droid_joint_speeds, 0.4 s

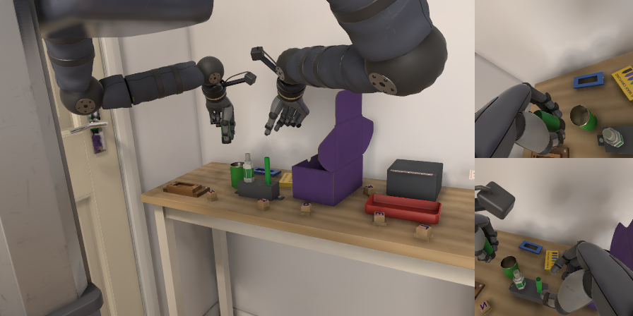R joints 42 11 -71 85 22 -47 75, 515 143 208, -9 53 -84, 99 17 0, 19, tips 15 23 124, 16 70 125, 6 44 74, -10 41 66, -22 39 59. L joints 11 31 -21 100 1 -80 62, 522 326 168, -1 0 -100, -79 -61 0, 20, tips 14 -28 124, 23 -60 125, 6 -65 125, -10 -43 56, -22 -42 51. Torso joints 894. Base. Camera -193 -458 389, 67 70 -26, 71 -70 -7

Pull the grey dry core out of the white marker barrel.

[0.30, -0.64, -0.36, -1.16, 0.62, 0.66, -0.46, 0.80, 0.000, 0.000, 0.000, 0.000, 0.000, 0.000, 0.000, 0.000, 0.000, 0.000, 0.000, 0.000, 0.000, 0.000, 0.000, -0.15, 0.44, 0.10, -0.46, 0.68, 1.03, -0.74, 0.95, 0.004, -0.010, -0.005, 0.000, 0.003, -0.001, 0.000, 0.005, -0.003, 0.000, 0.000, 0.000, 0.000, 0.000, 0.000, 0.000, 0.000, 0.000, 0.000]
